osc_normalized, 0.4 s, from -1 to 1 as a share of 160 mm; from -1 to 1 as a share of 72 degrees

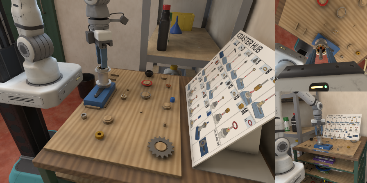R 405 -107 1001, 0 0 -100, 61 -79 0, 35. Camera 618 -668 1241, -11 84 -52, 99 16 4

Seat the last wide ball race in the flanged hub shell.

[0.000, 0.000, -0.020, 0.000, 0.000, 0.000, 0.48]
